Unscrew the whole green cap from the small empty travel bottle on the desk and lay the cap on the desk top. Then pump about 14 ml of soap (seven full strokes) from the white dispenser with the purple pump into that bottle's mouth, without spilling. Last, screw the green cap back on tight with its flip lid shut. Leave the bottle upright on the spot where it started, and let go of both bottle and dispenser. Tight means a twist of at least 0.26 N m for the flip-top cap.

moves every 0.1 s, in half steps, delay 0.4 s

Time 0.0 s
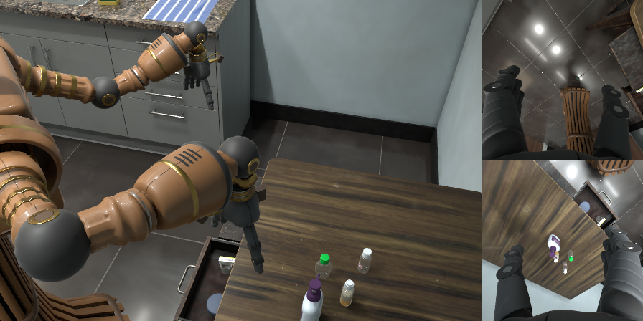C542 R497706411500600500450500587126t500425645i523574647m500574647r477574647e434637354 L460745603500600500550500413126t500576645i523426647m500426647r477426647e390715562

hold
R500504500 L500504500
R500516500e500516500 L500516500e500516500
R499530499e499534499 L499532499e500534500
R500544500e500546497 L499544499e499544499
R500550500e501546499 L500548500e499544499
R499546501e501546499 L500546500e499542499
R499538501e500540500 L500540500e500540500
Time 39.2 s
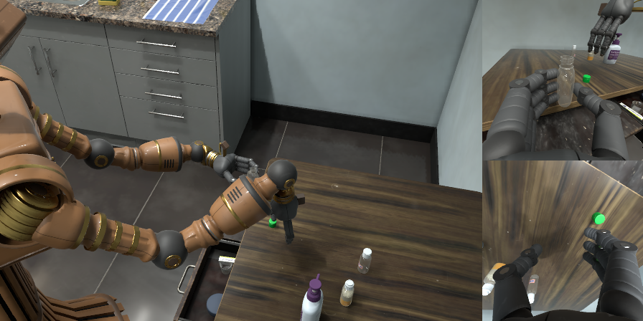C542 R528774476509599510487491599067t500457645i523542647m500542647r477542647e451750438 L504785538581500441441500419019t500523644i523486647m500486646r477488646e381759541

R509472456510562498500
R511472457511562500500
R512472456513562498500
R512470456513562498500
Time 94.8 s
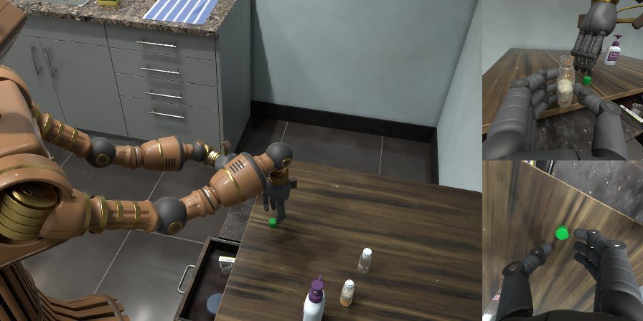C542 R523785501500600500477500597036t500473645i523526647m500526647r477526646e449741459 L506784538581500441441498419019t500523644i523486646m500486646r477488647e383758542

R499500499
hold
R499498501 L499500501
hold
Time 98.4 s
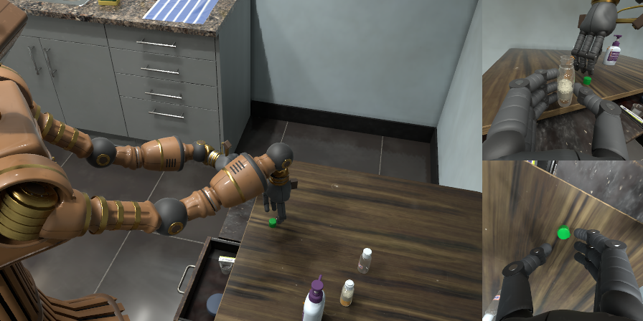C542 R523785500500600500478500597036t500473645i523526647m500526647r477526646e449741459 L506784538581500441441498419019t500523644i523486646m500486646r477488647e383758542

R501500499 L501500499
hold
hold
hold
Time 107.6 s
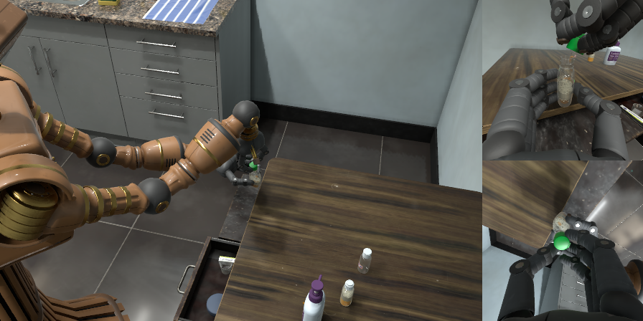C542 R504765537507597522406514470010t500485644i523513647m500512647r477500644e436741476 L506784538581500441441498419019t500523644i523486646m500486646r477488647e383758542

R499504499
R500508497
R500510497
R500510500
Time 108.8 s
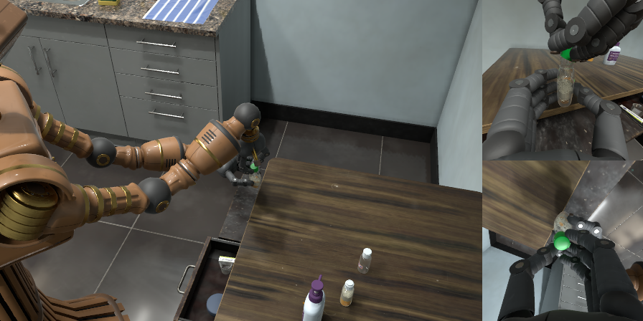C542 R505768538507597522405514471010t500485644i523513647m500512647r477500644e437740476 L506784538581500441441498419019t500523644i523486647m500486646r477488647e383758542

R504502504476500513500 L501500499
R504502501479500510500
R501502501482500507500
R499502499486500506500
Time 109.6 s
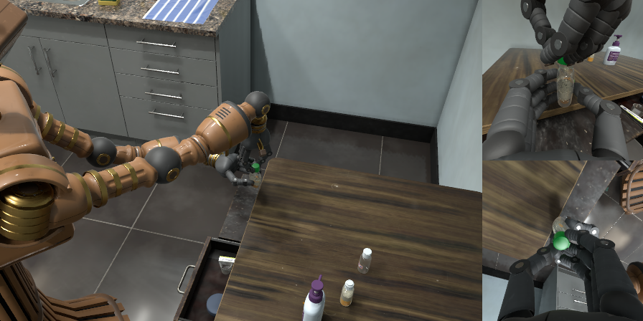C542 R506769540496600498405496470009t500485644i523512646m500511646r477500644e445718482 L506784538581500441441498419019t500523644i523486647m500486646r477488647e383758542

hold
R499504499
hold
R500504497499504501500 L500496500
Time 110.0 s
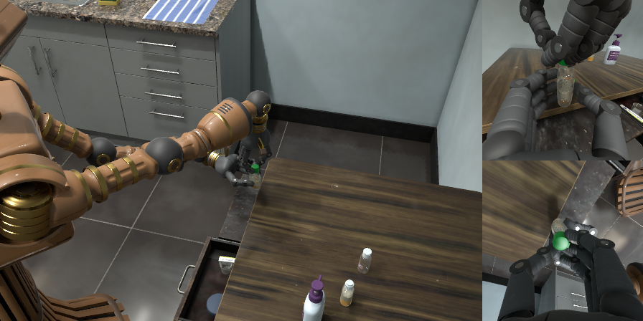C542 R506770540495600495405493470009t500485644i523512646m500511646r477500644e446711483 L506785538581500441441498419019t500523644i523486647m500486646r477488647e383758542

R501506499499518501500
R501506499501536501500
R504506499501556501500e507482493
R507508496500574500500
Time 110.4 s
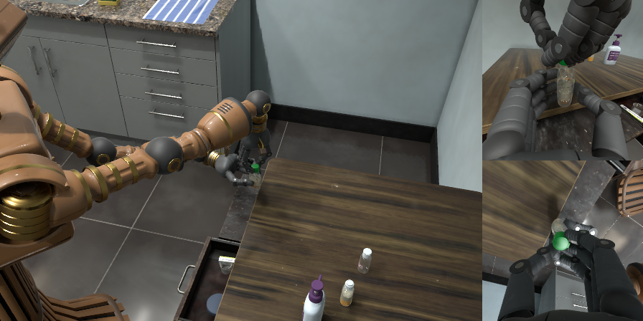C542 R506770540495600495405494470009t500485644i523512646m500511646r477500644e446711483 L506785538581500441441499419019t500523644i523486647m500486646r477488647e383758542

R507506496500584500500
R507506496500588500500
R507506493501592501500
R506508491501598501500
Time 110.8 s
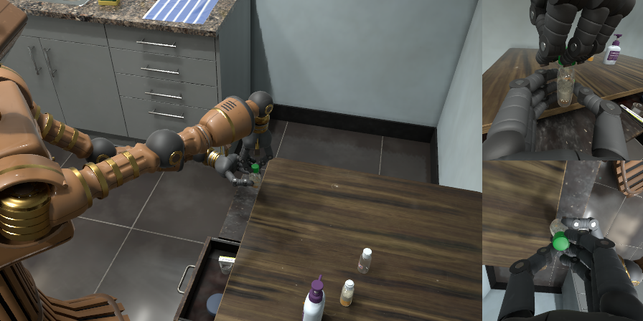C542 R507770540493600497400493503009t500485644i523512646m500511646r477500644e448704483 L506785538581500441441499419019t500523644i523486647m500486646r477488647e383759542

R503506489500602500500
R501506487500604500500
R501508490501602501500 L500498503
R498508490500602503500
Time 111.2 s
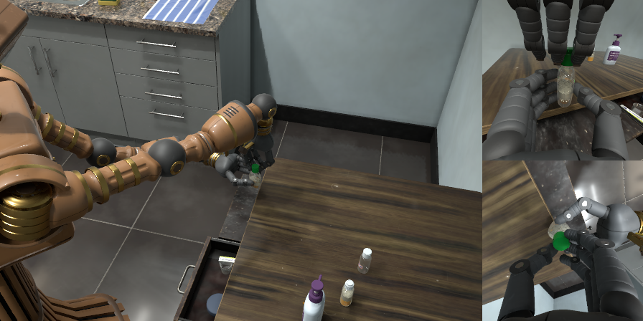C542 R509770539493600502425493565009t500485644i523512646m500511646r477500644e449711481 L506785538581500441441499419019t500523644i523486647m500486646r477488647e383759541

R497508489500602503500
R493506487500602500500 L500496500
R490506487500604500500
R490506490500604500500
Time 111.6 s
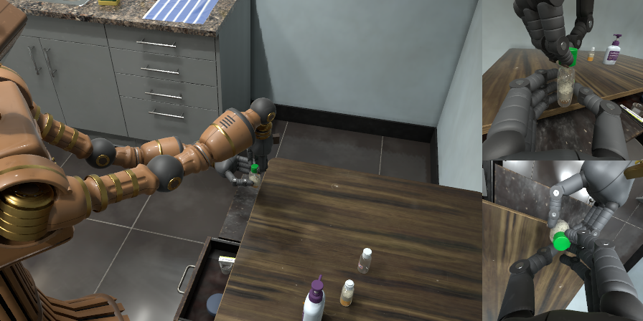C542 R510770537497600507492493599009t500485644i523512646m500511646r477500644e446722479 L506785538581500441441499419019t500523644i523486647m500486646r477488647e383759541

R490506490500602500500
R489506492501602501500
R486506494501602501500
R486506497499602501500
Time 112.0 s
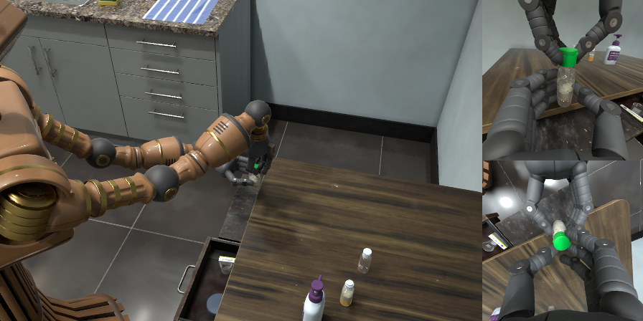C542 R509770535503600508565492576008t500485643i523512646m500511646r477500644e443730478 L506784538581500441441499419019t500523644i523486647m500486646r477488647e383759542

R486506500499600501500t500510497m500493498
R487506502500598500500
R489506503500598500500
R490508504500598500500
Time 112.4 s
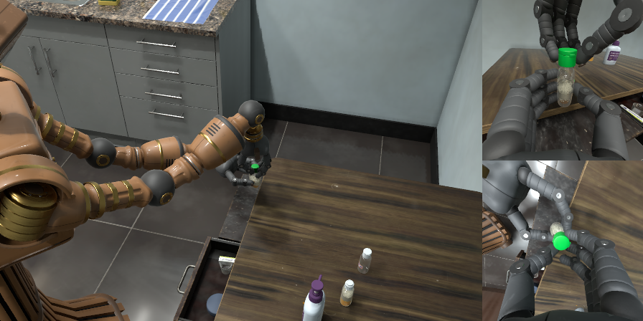C542 R507770534507600504599493509008t500485643i523512646m500511646r477500644e440735478 L506784538581500441441499419019t500523644i523486647m500486646r477488647e383759542

R492506506500598500500
R493506507500598500500
R494506509500598500500
R496506510499598501500
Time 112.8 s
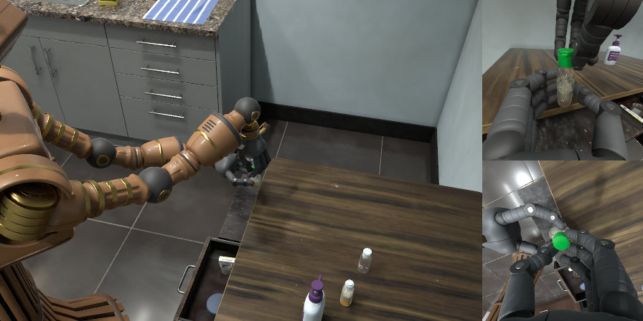C542 R505771534508600499578493438008t500485644i523512646m500511646r477500644e438734480 L506785538581500441441498419019t500523644i523486647m500486646r477488647e383759542

R499506510499594501500
R500506508500582500500
R500506506500566500500
R500506503501548501500
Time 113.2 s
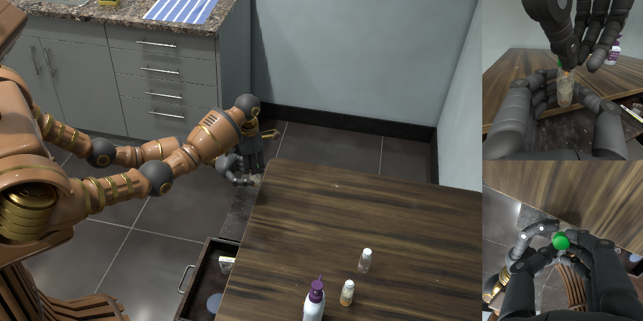C542 R504771536505600494516493401008t500485644i523512646m500511646r477500644e439730482 L506785538581500441441498419019t500523644i523486647m500486646r477488647e383759542

R500506500501530501500
R499506499500514500500 L499496499
hold
R499506499 L500496500
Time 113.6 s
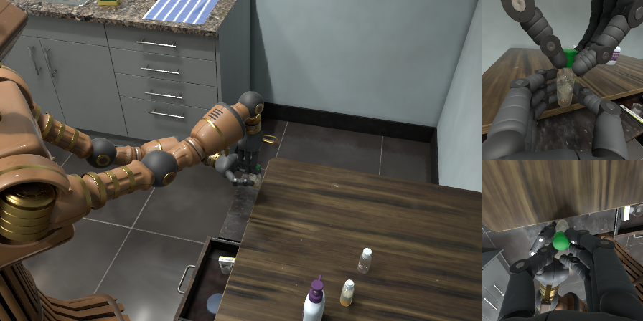C542 R504771538500600492460493408008t500485644i523512646m500511646r477500644e442722484 L506784538581500441441498419019t500523644i523486647m500486646r477488647e383759542

R501506496 L501498499
R501506496
Rt500507497i500492497m500496499 L501496499
R499504499503500500500t500502500i500498500m500499500 L500496500
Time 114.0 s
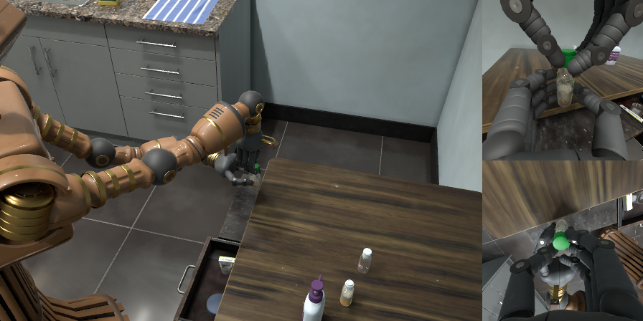C542 R504771539500600492452493412008t500485644i523512646m500511646r477500644e442721484 L505784538581500441441498419019t500523644i523486647m500486646r477488647e383759541

R500504497506500500500t500499500i500501500m500501500r500501500
R499504499506500500500t500498500i500502500m500502500r500503500 L499498501
R499504499504498501500t500497500i500503500m500503500r500504501
R500502497504494501500t500495500i500505500m500506500r500508501
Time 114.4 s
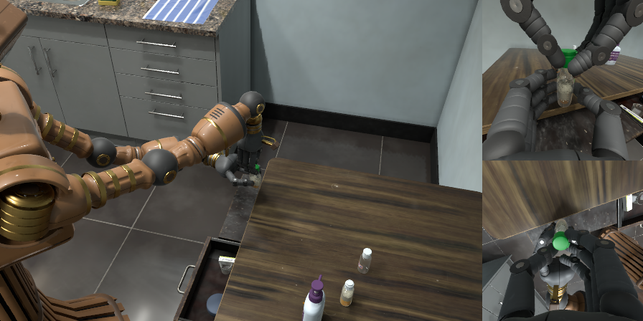C542 R504771538500600492452493413009t500485644i523512646m500511646r477500644e442721484 L506784538581500441441498419019t500523644i523486647m500486646r477488647e383759542

R501498499506488500500t500489500i500510500m500510500r500519502
R500498497506472500500i500508500r500518502
R500498494506452500500t500495500m500506500r500514501
R499498493503428500500t500499500
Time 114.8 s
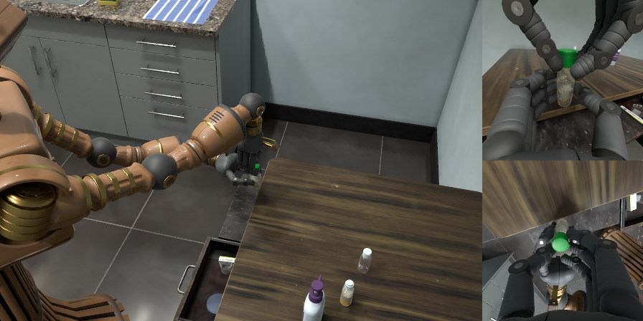C542 R504771538500600495453496412013t500482645i523515646m500513646r477502644e442724483 L506784538581500441441498419019t500523644i523486647m500486646r477488647e383759542

R497498492501410501500t500501500r500503500
R499498493500404500500
R501500493500404500500
R504500493500404500500
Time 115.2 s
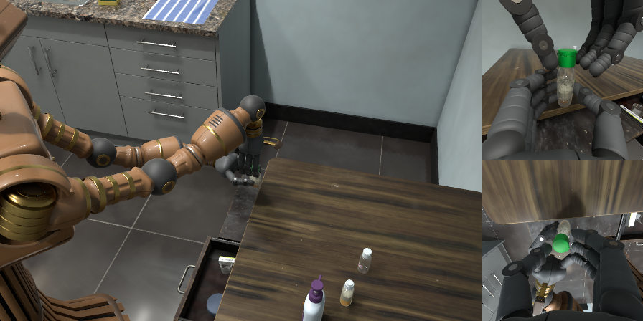C542 R504771537500600500480500402032t500473645i523524646m500523646r477522646e441728481 L506784538581500441441498419019t500523644i523486647m500486646r477488647e383759542

R504498493500404500500
R504498493500404500500
R506500494500402500500
R507500496500402500500
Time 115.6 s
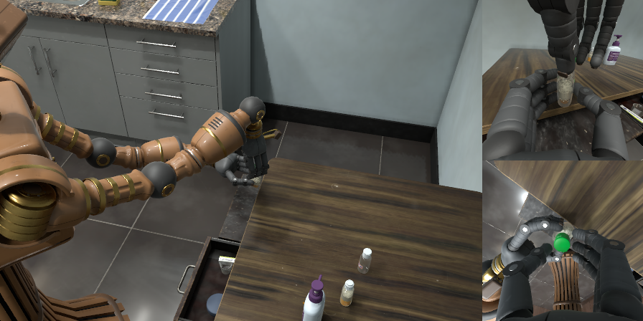C542 R504771536500600500551500414032t500474645i523524646m500523646r477523646e441730481 L506784538581500441441498419019t500523644i523486647m500486646r477488647e383759542

R507498499500400500500
R508498500500398500500
R510498501500398500500
R507500501500400500500
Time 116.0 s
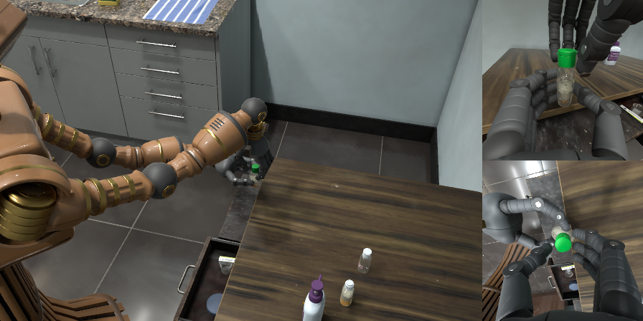C542 R506771534500600500596500472032t500474645i523524646m500524646r477523646e442730480 L506784538581500441441498419019t500523644i523486647m500486646r477488647e383759542

R504498504500400500500
R506498506500408500500
R504496504500420500500
R500498503500440500500 L499498499
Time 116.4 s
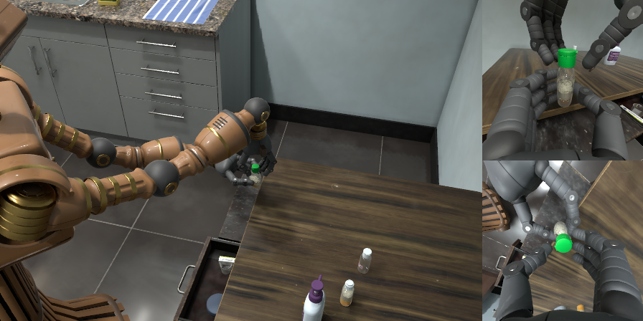C542 R508771535500600500592500539032t500474645i523524646m500524646r477523646e443727480 L506784538581500441441498419019t500523644i523486647m500486646r477488647e383759542

R500500506500460500500 L500500503
R500500506500480500500
hold
hold
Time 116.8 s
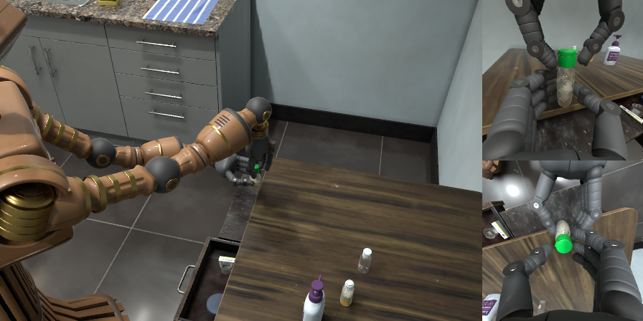C542 R509771535500600500540500591032t500474645i523524646m500524646r477523646e444724480 L506784538581500441441498419019t500523644i523486647m500486646r477488647e383759541

R499500499500500500500
hold
R500498497
R500498497503500503500t500504500i500496500m500496500r500496500
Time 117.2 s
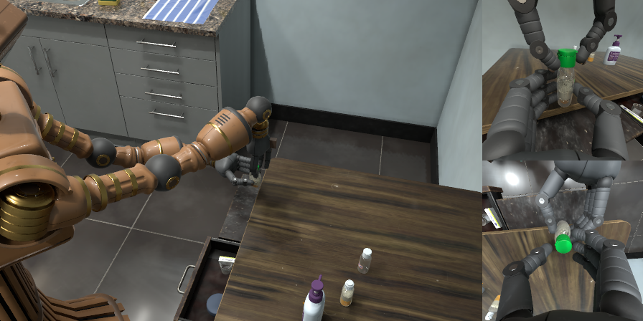C542 R509771536500600500528500596032t500474645i523524646m500524646r477523646e445723480 L506784538581500441441498419019t500523644i523486647m500486646r477488647e383759542

R500498494510500507500
R501498496513500510500t500504500i500496500
Rt500504500i500496500m500496500r500496500
Rt500504500i500496500
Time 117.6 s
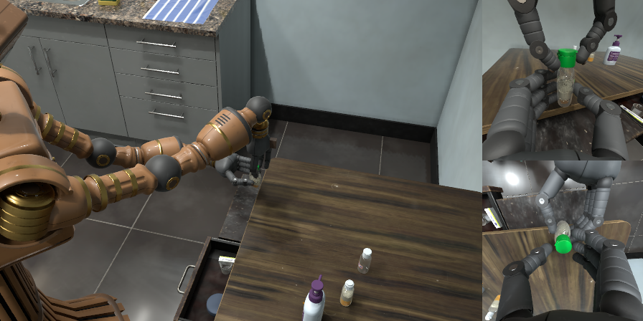C542 R509771536500600500528500596032t500474645i523524646m500523646r477523646e445723480 L506784538581500441441498419019t500523644i523486647m500486646r477488647e383759542

Rt500504500i500496500m500496500r500496500
Rt500504500i500496500m500501500r500496500
R499500499t500504500i500496500r500496500
Rt500504500i500496500r500496500
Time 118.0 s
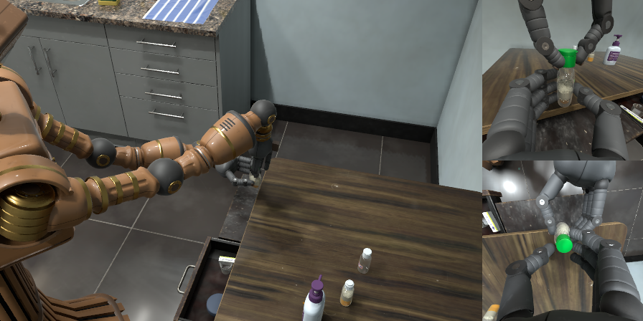C542 R509771535495600506528496596024t500478645i523519646m500520646r477519646e446724478 L506784538581500441441498419019t500523644i523486647m500486646r477488647e383759541

Rt500504500i500496500r500496500
R499498499t500499500i500501500r500496500
Ri500501500r500496501
R499500496r500496500
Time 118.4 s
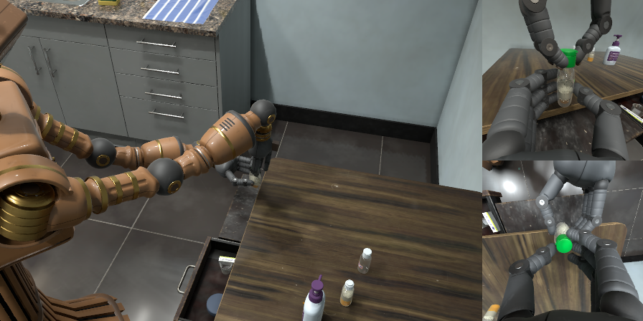C542 R509771536495600506528496596019t500483645i523515646m500520647r477515646e446724478 L506784538581500441441498419019t500523644i523486647m500486646r477488647e383759541

Rr500495500
Rt500503499i500497499m500499500r500499499
Rt500515494i500491497m500492498r500494497
Rt500525487i500485494m500486495r500489494
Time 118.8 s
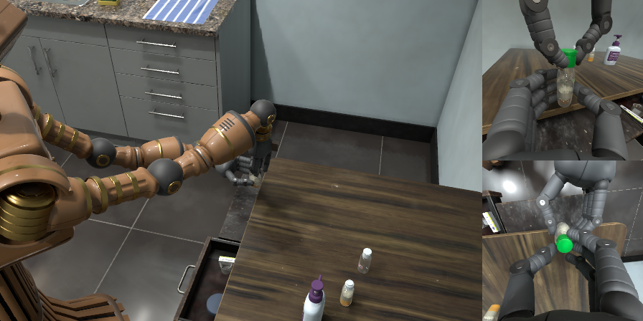C542 R509771535495600506528496596020t500483645i523515647m500520646r477510647e446725478 L506784538581500441441498419019t500523644i523486647m500486646r477488647e383759541

Rt500525486i500484493m500484494r500488494
Rt500519490i500485494m500485495r500493497 L499498499
R497496500500506500500t500519490i500484493m500483494
R501498499500522500500 L501500499
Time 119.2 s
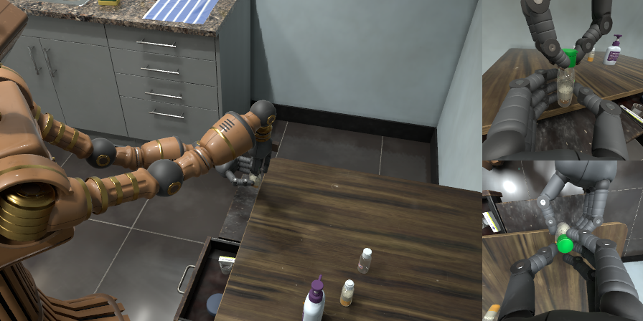C542 R509771535495600506528496596015t500487643i523514647m500520646r477504645e446725478 L506784538581500441441498419019t500523644i523486647m500486646r477488647e383759541

R500500497499540501500
R497498497496560504500
R494498497497576506500 L499498499
R494498497497584506500t500520489i500483493m500482493r500499499
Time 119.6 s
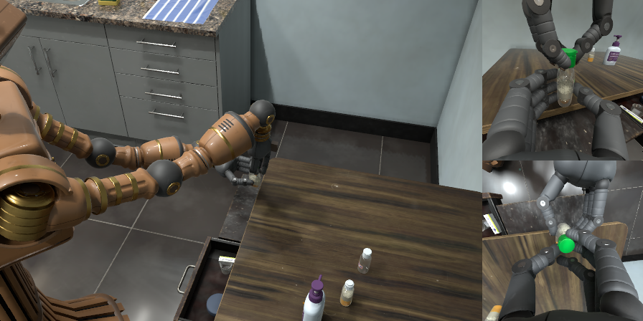C542 R508771535495600506532496595013t500490642i523514646m500520646r477495641e446725478 L506784538581500441441498419019t500523644i523486647m500486646r477488647e383759541

R494498497494588506500t500521489
R493498501494590506500t500521488m500482493r500498499
R493498501496592507500t500522488i500483493
R493498501496592507500
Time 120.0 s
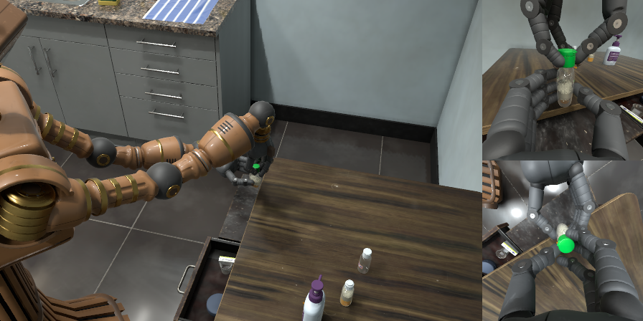C542 R508771534495600507573499568013t500490642i523514646m500520646r477495641e445727477 L506784538581500441441498419019t500523644i523485647m500486646r477488647e383758542

R496498501494592506500
R496498501494592506500
R496498501497588506500
R496498504497584506500
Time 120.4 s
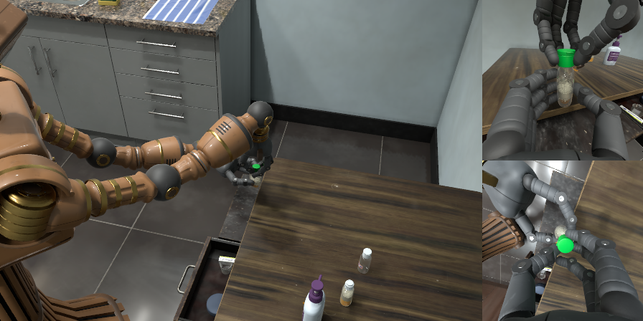C542 R507771534495600507600505505012t500489643i523513646m500519646r477493640e444729477 L506784538581500441441498419019t500523644i523485647m500486646r477489646e383759542

R497498503496576507500
R497498503497564506500
R499498501497554503500
R499498501497548503500
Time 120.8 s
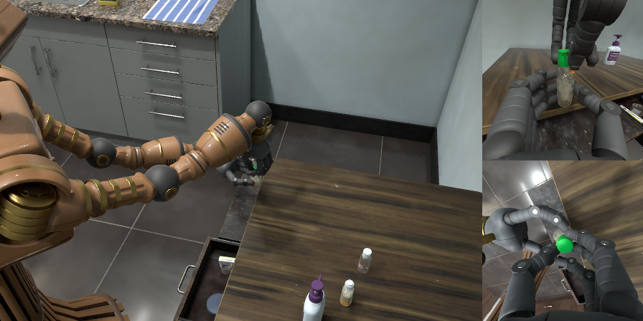C542 R506771535495600507580508441013t500489643i523513646m500519646r477493639e443730478 L506784538581501441441498419019t500523644i523485647m500486646r477489646e383759541

R497498503499546504500
R500498503499544504500
R500498503499540504500
R499498501500536503500
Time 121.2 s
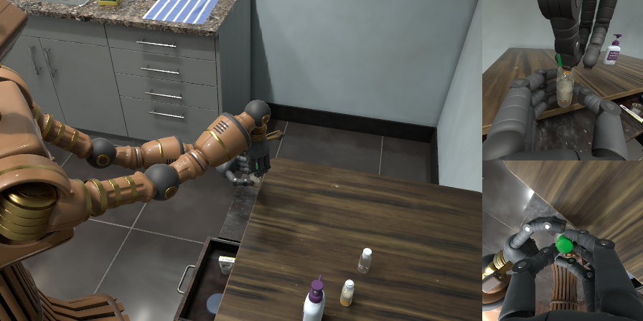C542 R505771536496600506544508411012t500489643i523512646m500519645r477493639e443730478 L506784538580501441441498420019t500523644i523485647m500486647r477488646e383759541

R497498500500532503500
R497498500500526503500
R497496500500520503500 L499498501
Rt500524486i500487494m500483494
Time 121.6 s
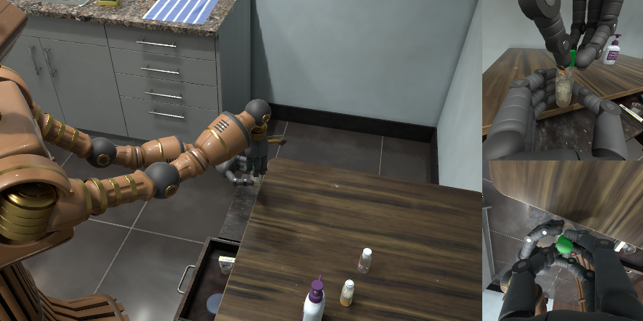C542 R506771537496600506514507401013t500489643i523511646m500519645r477493639e443728479 L506784538580501440440499420019t500522643i523484648m500485647r477487647e383759542

R499498501
hold
hold
R497498497501480499500 L501498501
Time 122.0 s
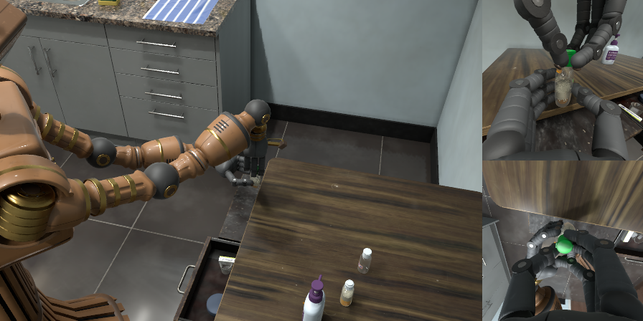C542 R506771536496600507498507400013t500489643i523511645m500519645r477493639e443728479 L506784537580501440440499420019t500521643i523484648m500484648r477486647e383759542

R499498496503460497500
R499498496501458499500
R499498493501464499500 L501500499t500473488i500518492
R499498496503480500500 L499498499t500482493i500510495m500511495r500510495
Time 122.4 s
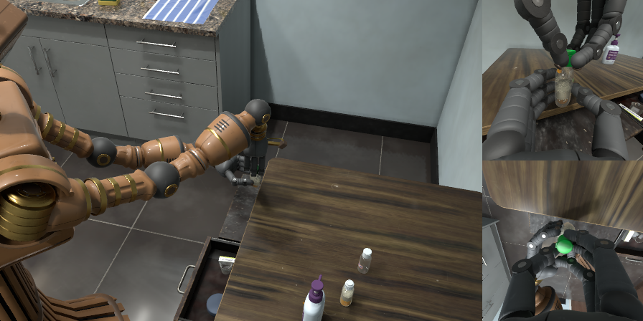C542 R506771537496600507500507400013t500489643i523511645m500519645r477493639e443728479 L506784538580501440440499420019t500521643i523484648m500484648r477486647e383758542

R497498497501494501500 Lt500499499i500494498m500494498r500493499
R499498499 L500498500t500511501i500487499m500487499r500487500
Lt500513502i500484500m500484500r500484501
Rt500522487i500483493 Lt500514502i500486500m500486500r500484500
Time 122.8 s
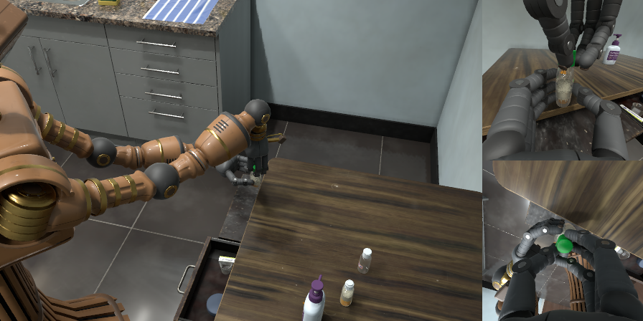C542 R506771536496600506527507404012t500489643i523512646m500519645r477493639e443729479 L506784538580501441441499420019t500522643i523485648m500485647r477486647e383759542

Lt500507501i500493500m500492500r500491500
Rt500520489i500482492m500481493 Lt500502500m500497500
L497500500
L487500507
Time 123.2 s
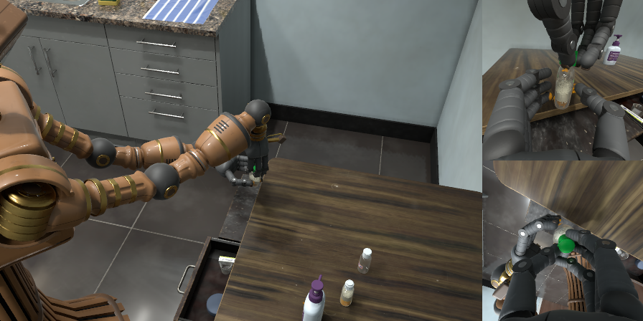C542 R505771536495600507530508405012t500491642i523514646m500520646r477493639e443729478 L506784538581500441441498419042t500531645i523472647m500472646r477473647e383759541

L476500519
L461498529
L449496537
L445498539
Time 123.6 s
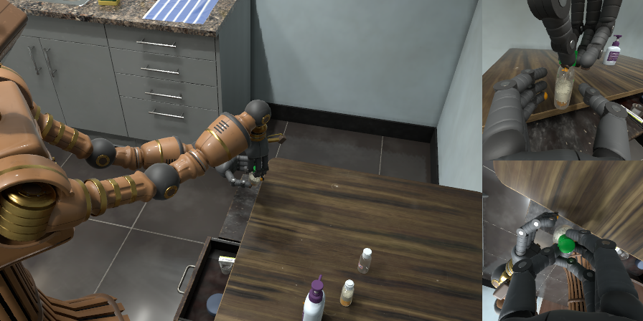C542 R505771536495600507530508405012t500491642i523514646m500520646r477493639e443729478 L505784538581500441441498419051t500535645i523467646m500467646r477467647e383759541

L448498536
L458500529
L469500520
L483498511
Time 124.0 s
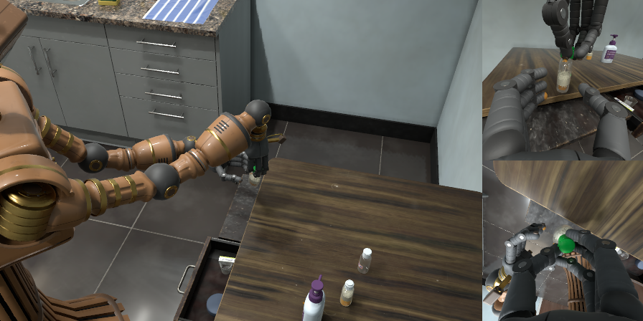C542 R505771536495600507530508405012t500491642i523514646m500520646r477493639e443729478 L496784545581501441441498419051t500535645i523467646m500467646r477467647e375765542

hold
hold
hold
hold
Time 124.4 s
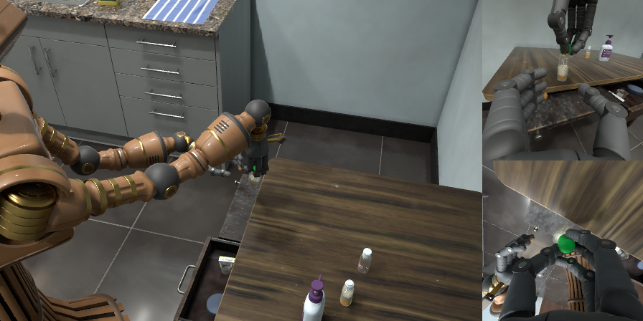C542 R505771536495600507530508405012t500491642i523514646m500520646r477493639e443729478 L488784551581500441441498419051t500535645i523467646m500467646r477467647e367769544

L499498499
R497496500 L497498500
L500500500
Rt500519490i500481491m500480492 L501500499
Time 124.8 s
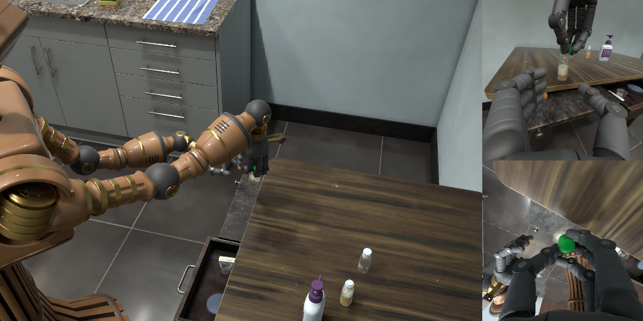C542 R506771536495600507530508405012t500491642i523514646m500520646r477493639e443729479 L488784552581500441441498419051t500535645i523467646m500467646r477467647e366770545

hold
R499498499
hold
hold
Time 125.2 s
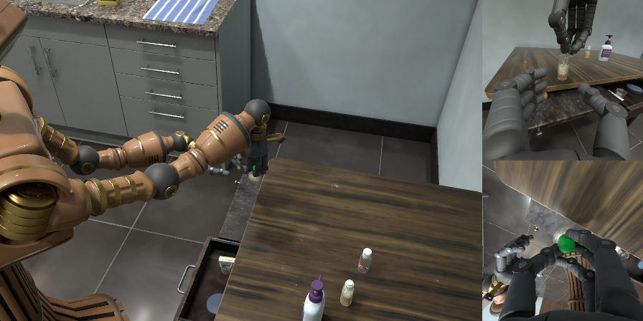C542 R505771537495600507530508405012t500491642i523514646m500520646r477493639e443729479 L487784552581500441441498419051t500535645i523467646m500467646r477467647e366770545

hold
hold
hold
hold
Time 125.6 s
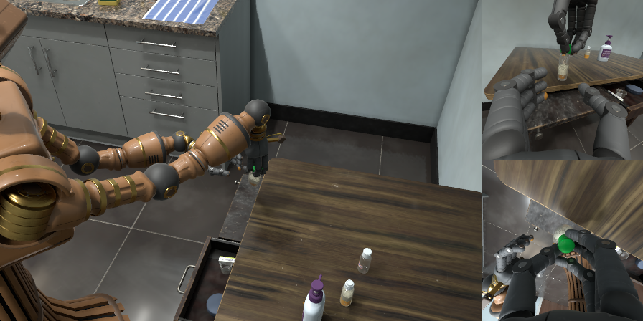C542 R505771536495600507530508405012t500490642i523514646m500520646r477493639e443729479 L488784551581500441441498419051t500535645i523467646m500467646r477467647e366770545

hold
hold
hold
hold
